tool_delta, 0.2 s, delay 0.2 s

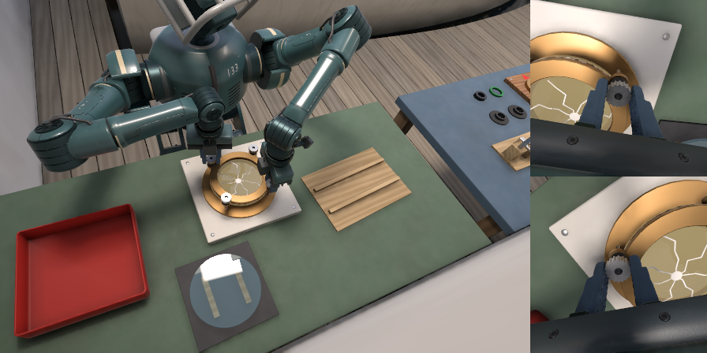R -70 708 499, 0 100 0, 99 0 10, 26. L 98 709 432, 0 100 0, 31 0 -95, 27. Base. Camera 1652, 10 84 53, 99 -11 0

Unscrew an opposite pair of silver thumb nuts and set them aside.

R500500496500500448490 L499500497500500449490 B500500500
